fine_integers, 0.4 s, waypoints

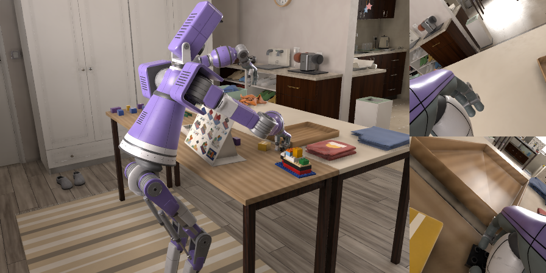R 621 -73 804, 0 0 -100, 97 22 0, 15, tips 17 25 107, 18 67 108, 6 44 66, -10 41 58. L 702 289 1114, 0 0 -100, -91 -41 0, 43, tips 15 -17 124, 24 -75 125, 6 -75 125, -10 -40 66. Base. Camera -704 -1502 1498, 49 82 -30, 85 -52 -3
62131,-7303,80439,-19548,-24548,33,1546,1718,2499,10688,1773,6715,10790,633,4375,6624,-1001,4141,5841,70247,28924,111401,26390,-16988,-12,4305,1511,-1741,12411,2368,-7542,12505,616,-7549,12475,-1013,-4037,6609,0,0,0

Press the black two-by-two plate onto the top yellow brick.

61019,-9521,86532,-20286,-23962,-1,72,1711,2749,10560,1805,6248,10616,633,4375,6428,-998,4147,5818,70223,28920,111428,26392,-16989,-8,4350,1515,-1750,12412,2365,-7620,12503,619,-7622,12474,-1012,-4041,6590,-5,-4,-1
